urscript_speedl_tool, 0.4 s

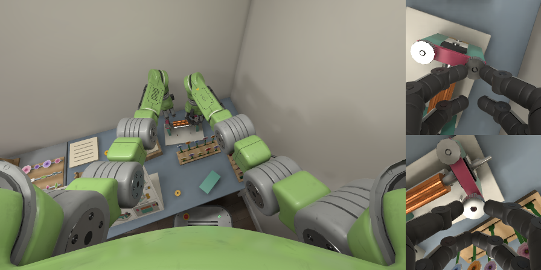R -40 752 483, -3 100 -6, 96 2 -29, 18, tips 18 -16 146, 18 18 146, -18 4 145, -18 -7 145. L -188 766 536, 0 100 0, -45 0 89, 11, tips 19 13 146, 18 -14 147, -18 -12 146, -18 13 146. Base. Head 0 62. Camera 895, 0 88 47, 100 0 0

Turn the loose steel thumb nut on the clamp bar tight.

speedl(in_tool([0.000, 0.000, 0.000, 0.00, 0.00, 0.00]), a=5) # right
rq_move(248) # right
set_thumb([0.000, 0.000, 0.000]) # right
set_index([0.000, 0.000, 0.000]) # right
set_middle([0.000, 0.000, 0.000]) # right
set_ring([0.000, 0.000, 0.000]) # right
speedl(in_tool([0.014, 0.034, 0.000, 0.01, 0.00, -2.17]), a=5) # left
rq_move(234) # left
set_thumb([0.000, 0.000, 0.000]) # left
set_index([0.000, 0.000, 0.000]) # left
set_middle([0.000, 0.000, 0.000]) # left
set_ring([0.000, 0.000, 0.000]) # left
set_base([0.000, 0.000, 0.000])
set_head([0.00, 0.00])
